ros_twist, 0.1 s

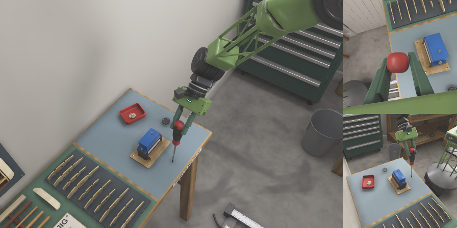R 811 -20 1025, 17 68 -72, 97 -25 0, 32. Base. Camera 599 541 1886, 24 -57 -79, -93 -37 -1

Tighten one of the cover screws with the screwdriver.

twist: {linear: {x: 0.005, y: -0.006, z: -0.010}, angular: {x: -0.31, y: 0.04, z: -0.01}}
gripper: {position: 0.001}
cmd_vel: {linear: {x: 0.000, y: 0.000}, angular: {z: 0.00}}
